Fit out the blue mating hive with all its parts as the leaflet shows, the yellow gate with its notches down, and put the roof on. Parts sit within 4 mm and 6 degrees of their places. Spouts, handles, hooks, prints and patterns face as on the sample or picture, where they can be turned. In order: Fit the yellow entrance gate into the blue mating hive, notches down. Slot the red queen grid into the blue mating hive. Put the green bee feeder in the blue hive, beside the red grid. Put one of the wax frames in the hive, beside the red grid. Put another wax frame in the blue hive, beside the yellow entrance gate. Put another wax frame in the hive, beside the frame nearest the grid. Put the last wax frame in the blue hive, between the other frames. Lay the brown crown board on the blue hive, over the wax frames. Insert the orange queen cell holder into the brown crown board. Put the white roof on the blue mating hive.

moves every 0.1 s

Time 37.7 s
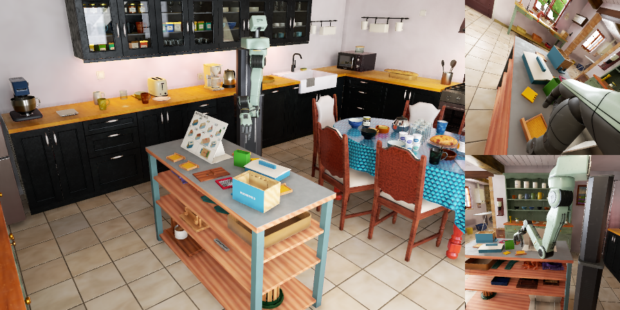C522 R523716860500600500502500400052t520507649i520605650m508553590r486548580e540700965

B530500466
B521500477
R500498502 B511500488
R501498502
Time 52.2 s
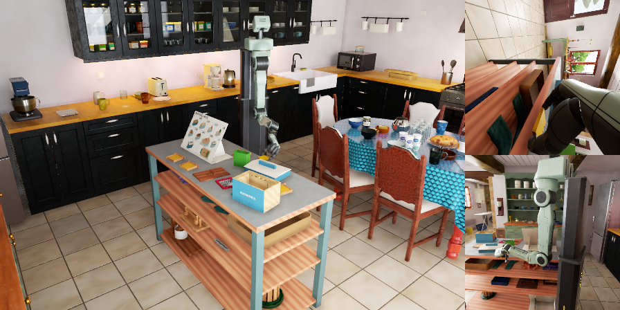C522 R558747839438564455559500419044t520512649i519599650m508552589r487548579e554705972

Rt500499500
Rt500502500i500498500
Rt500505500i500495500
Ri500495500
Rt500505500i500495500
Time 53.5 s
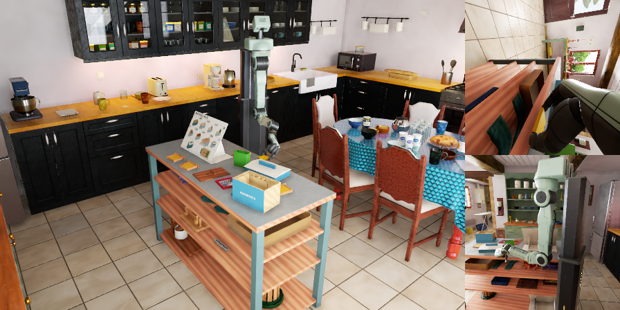C522 R558747839438565455559500419035t520518649i520593650m508552583r487548574e554705972

Rm500500496r500501497
R500499500m500500496r500501497
R500493500
R499486501500501499500m500500497r500501497
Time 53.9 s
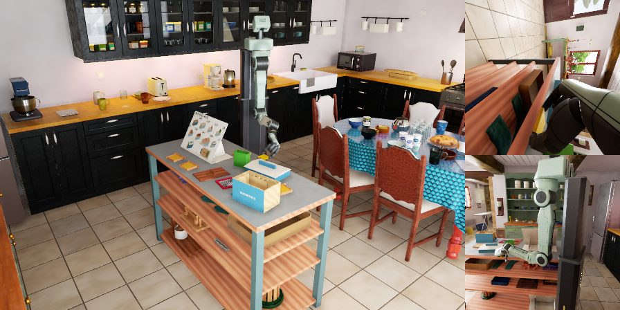C522 R558744839438565455559500419035t520518648i520593650m508552579r487549571e554705972

R491476504500506496500
R482468508500512492500m500501498r500501498
R474466512501518488500
R468467515501522485500m500501499r500501499
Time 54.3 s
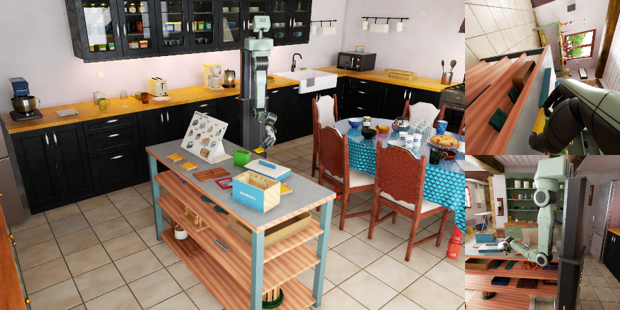C522 R550731844441574468540493409036t520518648i520593650m508553576r487551568e554705972

R464470516501523485500
R462474517501523485500
R459477518501524485500
R458479519501524485500
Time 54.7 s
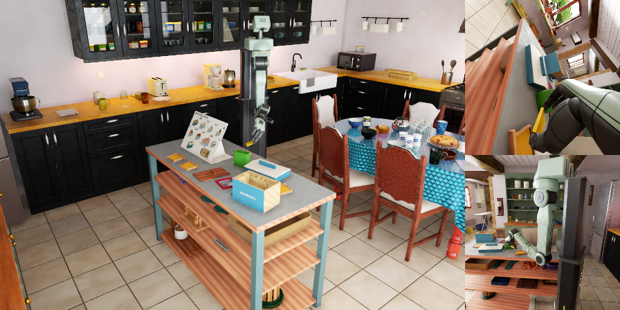C522 R533721853453587488504489401036t520518648i520593650m508554576r486551568e554705970

R457479520501524485500
R457480520501524485500
R458483519501524484500
R458486519502523485500
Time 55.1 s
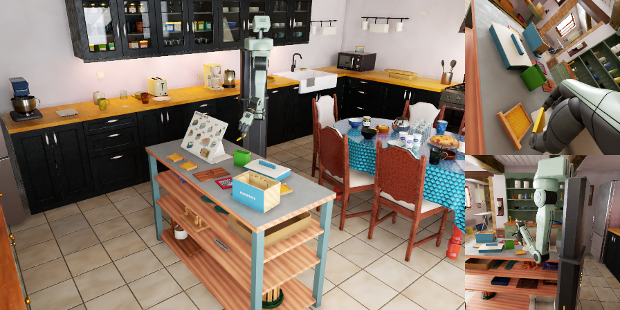C522 R515713862475597502467493406036t520518648i520593650m508554576r486551568e552704963

R460490518502523485500
R463494517501522486500
R468499515501519488500
R474503512501516490500
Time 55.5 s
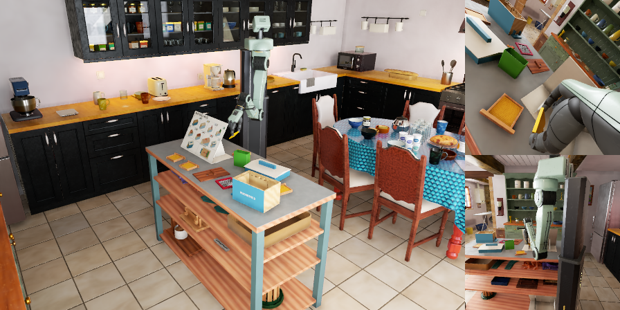C522 R501712870497600508440505420036t520518648i520593650m508554576r486551568e547703956

R482508509501512492500
R488511506501508495500
R494510503501505498500
R497507501
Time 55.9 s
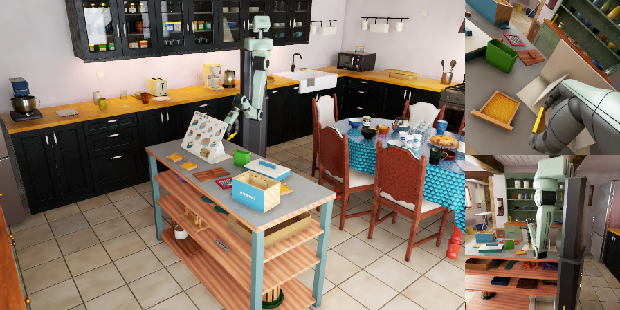C522 R497716872505599509432510428036t520518648i520593650m508554576r486551568e545703955

hold
hold
Rt502518498
hold
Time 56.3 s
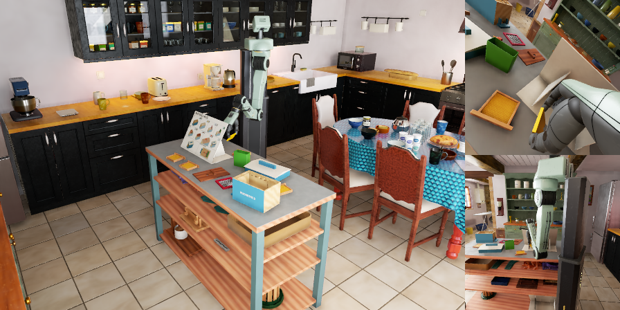C522 R497716872505599509432510428036t520518649i520592650m508554576r486551568e545703955

hold
B497500503
B490500511
B479500522
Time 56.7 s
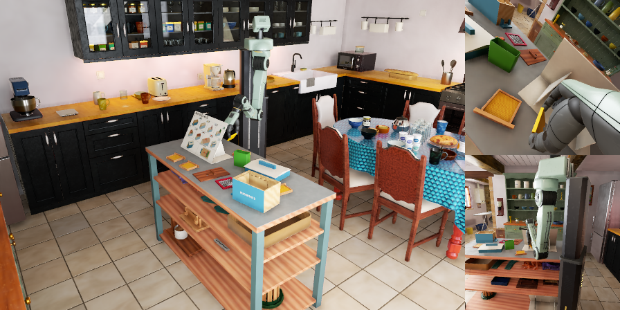C522 R499717873505599509434510426036t520518649i520592650m508554576r486551568e545703957

R501499503 B467499532
B458498542
R500498503 B452498549
B447498552
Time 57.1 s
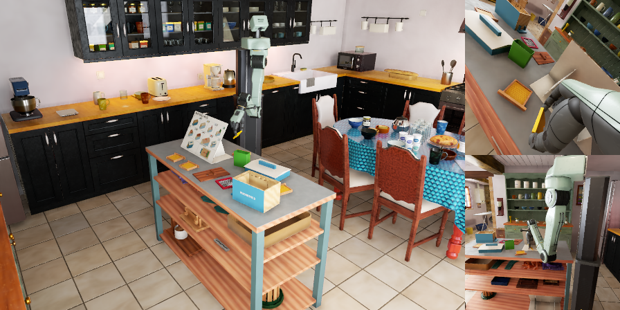C522 R510716887503599510444510418036t520518649i520592650m508554576r486551568e544703974

R500500499 B444497555
B444497556
B447497552
B452498548
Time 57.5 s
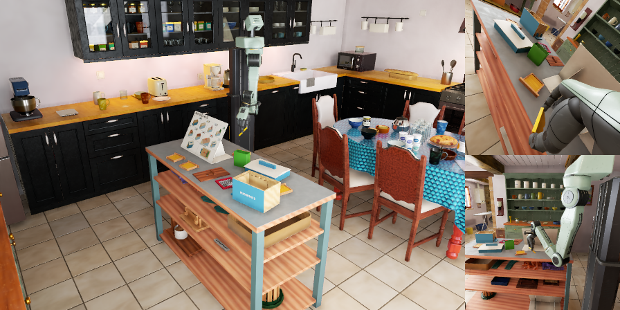C522 R521716905502600510459510409036t521518649i520592650m508554576r486551568e540703997

B459498541
B468499533
R500501498 B478499522
B489499511
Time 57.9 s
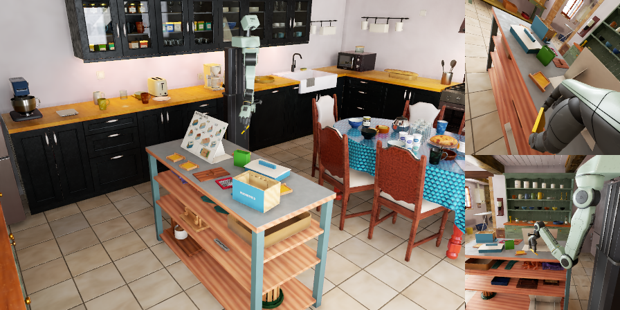C522 R525716915501600510467510406036t521518649i520592650m508554576r486551568e535703999

R500501498 B495500506
B495499512
B491499525
R500499502 B485499536
